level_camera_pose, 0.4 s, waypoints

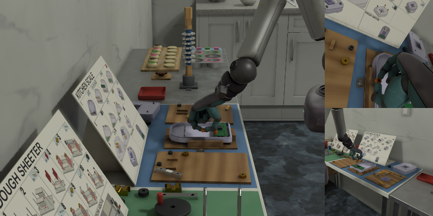R 113 585 1452, -2 100 1, -90 -2 44, 2, tips 18 34 106, 18 58 108, 7 44 67, -10 42 60, -22 40 54. Base. Camera 641, -1 33 94, 100 2 0
R528646613498600501410498544002t500500500i500500500m500500500r500500500l500500500 B500500500

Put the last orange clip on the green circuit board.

R538646637495600502406495534000t500502499i500497499l501500500
